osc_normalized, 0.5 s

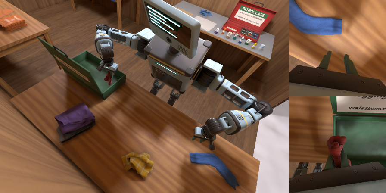R 358 -332 176, 0 1 -100, 25 -97 -1, 15. L 369 407 119, 0 0 -100, 37 -93 0, 41. Base. Camera 846 219 941, -53 -26 -81, -57 81 11

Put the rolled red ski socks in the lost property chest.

[0.023, -0.614, -0.018, 0.000, 0.003, -0.107, 0.85, 0.000, 0.000, 0.000, 0.000, 0.000, 0.000, 0.26, 0.000, 0.000, 0.000]
